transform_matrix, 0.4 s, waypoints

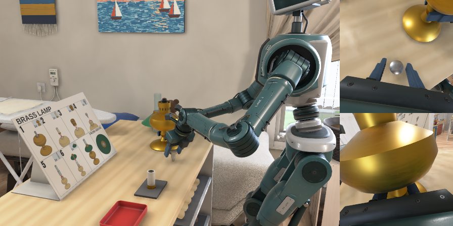R 556 9 58, 45 87 -17, 89 -46 0, 38. L 469 156 40, 39 -32 -86, -64 -77 0, 51. Base. Camera 117 1373 566, 28 -92 -27, -96 -29 0
right matrix: 0.078 0.888 0.453 0.556 0.155 -0.460 0.874 0.009 0.985 0.002 -0.174 0.058; gripper: 0.038
left matrix: 0.660 -0.643 0.389 0.469 -0.555 -0.766 -0.325 0.156 0.507 -0.002 -0.862 0.040; gripper: 0.051
base: 0.000 0.000 0.000

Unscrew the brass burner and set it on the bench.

right gripper: 0.028
left matrix: 0.660 -0.643 0.389 0.465 -0.555 -0.766 -0.324 0.160 0.506 -0.002 -0.862 0.049; gripper: 0.056
